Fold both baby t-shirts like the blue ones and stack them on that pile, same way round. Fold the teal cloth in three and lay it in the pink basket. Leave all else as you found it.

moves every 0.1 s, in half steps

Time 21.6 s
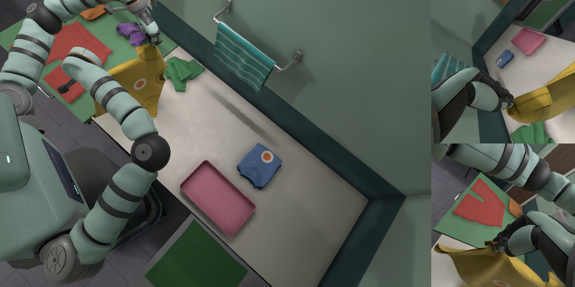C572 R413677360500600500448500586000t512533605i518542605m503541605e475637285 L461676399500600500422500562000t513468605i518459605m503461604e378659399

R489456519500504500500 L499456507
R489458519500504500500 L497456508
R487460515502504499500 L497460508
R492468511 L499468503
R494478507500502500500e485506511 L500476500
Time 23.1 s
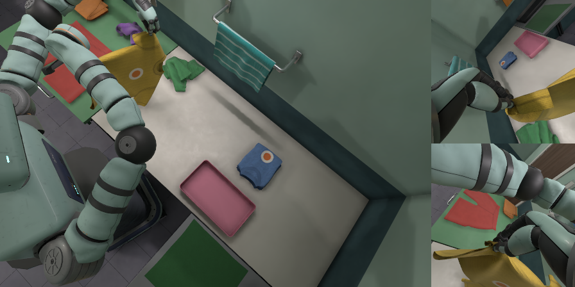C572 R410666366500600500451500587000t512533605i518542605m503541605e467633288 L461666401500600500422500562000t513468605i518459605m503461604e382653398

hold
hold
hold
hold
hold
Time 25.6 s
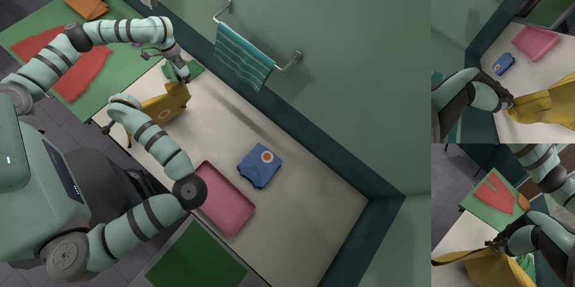C572 R436696337500600500441500581000t512533605i518541605m503541605e498654265 L488696371500600500422500563000t513468605i518459605m503461604e400670393

R521534470500496500500 L523534469
R523534469500496500500 L522534467
R523534469500496500500 L522532467
R521534470500496500500 L523532469
R522534472 L523534469
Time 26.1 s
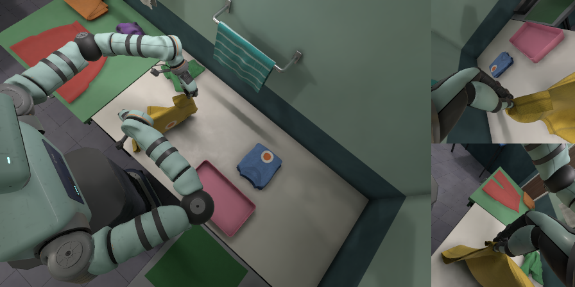C572 R442706330500600500439500579000t512533605i518541605m503541605e503662256 L494705364500600500422500563000t513468605i518459605m503461604e406676389

R521534470500496500500 L522534467
R521534470 L522532467
R521534470499496498500 L523532469
R520534473499496498500 L521532470
R517526479 L515526475
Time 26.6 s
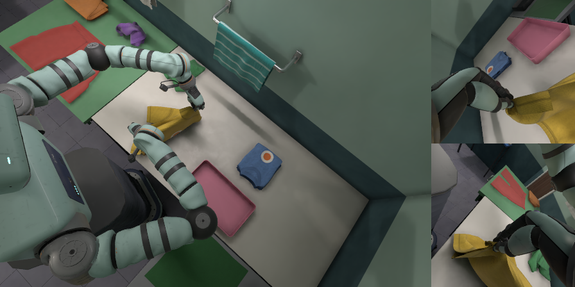C572 R449717322500600500436500577000t512533605i518541605m503541605e506670246 L501716355500600500422500563000t513468605i518459605m503461604e413681384

R510516484500498500500 L508516485
R503506492 L503506492
R498500496
hold
hold
hold
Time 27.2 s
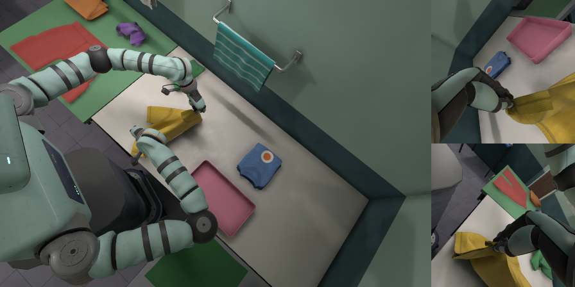C572 R450719321500600500435500576000t512533605i518541605m503541605e507672244 L502718354500600500422500563000t513468605i518459605m503461604e414683382

hold
hold
L498496501
hold
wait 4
R506502493 L505504491
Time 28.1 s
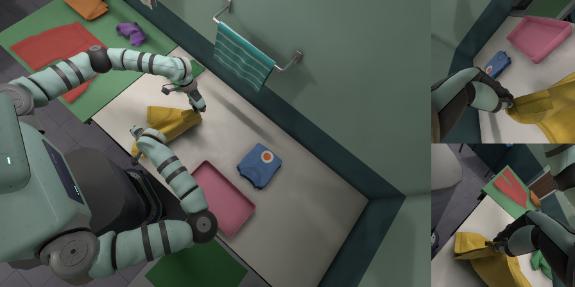C572 R450719321500600500435500576000t512533605i518541605m503541605e507671244 L502718354500600500422500563000t513468605i518459605m503461604e414683382

R513510485500498500500 L510510484
R519516475 L518516476
R524522471500496500500 L522522472500502500500
R524524471 L521524470
R524526471500496500500 L522524472
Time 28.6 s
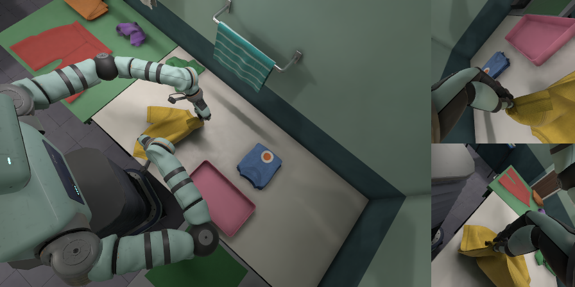C572 R457725314500600500433500574000t512533605i518541605m503541605e508675235 L508725347500600500423500564000t513468605i519459605m503461604e419685377

R522528472500496500500 L521526475502502499500
R520528473500496500500 L519528474
R519530474499496498500 L519528474500502500500
R518530476499496498500 L519530474
R518532476 L518530476499502498500
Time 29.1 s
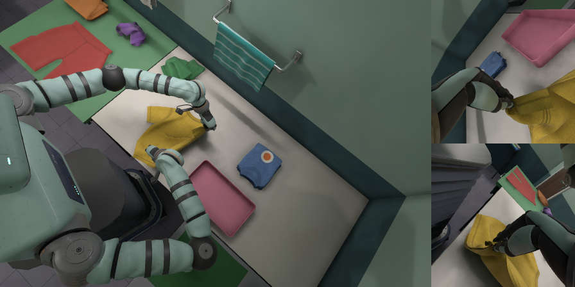C572 R463734307500600500430500572000t512533605i518541605m503541605e507680226 L514734340500600500424500565000t513468605i519459605m503461604e426689368

R518534476500498500500 L516532477
R517536479500496500500 L516532477502502499500
R513536481 L514532478
R511536481500496500500 L512532479500502500500
R512538483 L513534481
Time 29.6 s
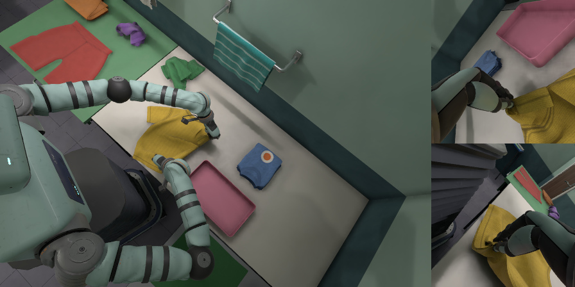C572 R467744302500600500428500570000t512533605i518541605m503541605e506685219 L519743335499600500425500566000t513468605i519459605m503461604e431692358

R512538483499498498500 L511534481501502497500
R510536484499498498500 L509532482501502497500
R506528489500498500500 L507526488500502500500
R503520492500498500500 L503516492
L497506495
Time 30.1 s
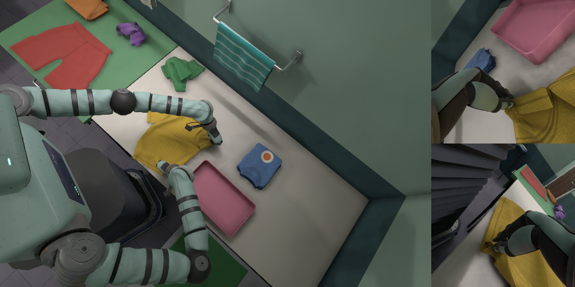C572 R470754298500600500427500568000t511533605i518541605m503541605e504690216 L522752331500600500426500568000t513468605i519459605m503461604e436692346

hold
hold
hold
hold
R497498499
L494494501
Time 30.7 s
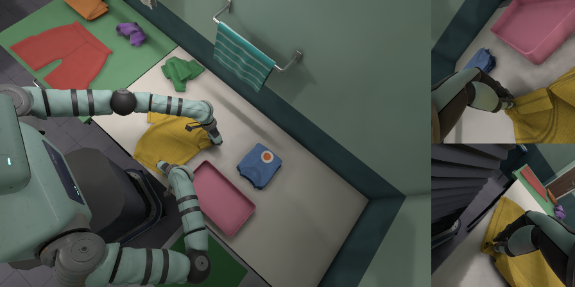C572 R470754298500600500427500568000t511533605i518541605m503541605e504690216 L522752331500600500426500568000t513468605i519459605m503461604e436692346

R496498502 L492494502
hold
hold
hold
L490488502
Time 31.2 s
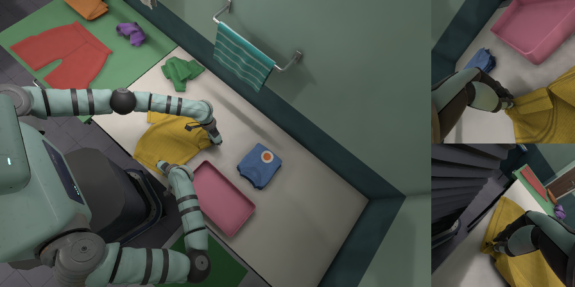C572 R470754298500600500427500568000t511533605i518541605m503541605e504690216 L522752331500600500426500568000t513468605i519459605m503461604e436692347

R498496496 L484480503
R498496496500498500500 L477474507500498500500
R497496495 L474468510500496500500
R497494495 L470468512500494500500e475498549
R498496492500498500500 L471472514e475494545
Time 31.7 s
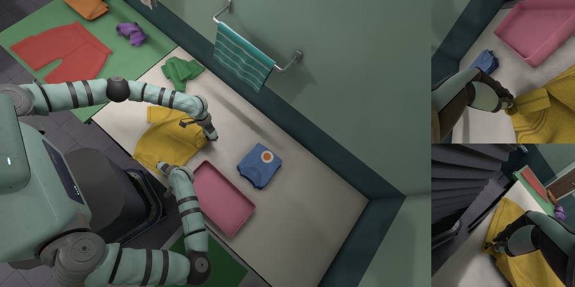C572 R470753297500600500426500567000t511533605i518541605m503541605e504690215 L516745334500600501424500565000t513468605i519459605m503461604e429694360

R498496492 L469476514500496500500
R498496492 L466480518498496501500
R497498493499498498500 L466484521498496501500
R497498493 L467486520500496500500
R497498493 L468488522500496500500i495526484
